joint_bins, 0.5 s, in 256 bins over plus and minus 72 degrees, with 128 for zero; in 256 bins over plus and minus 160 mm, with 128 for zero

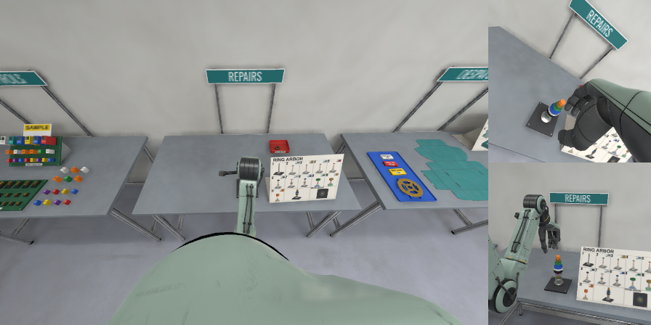R joints 24 8 132 -1 -104 1, 513 -171 306, 0 0 -100, 91 -42 0, 43, tips 19 25 148, 31 87 150, 9 87 150, -13 48 80. Torso joints 839. Base. Head -18 51. Camera 103 -24 954, 60 -20 -78, -31 -95 0

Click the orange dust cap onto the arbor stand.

done
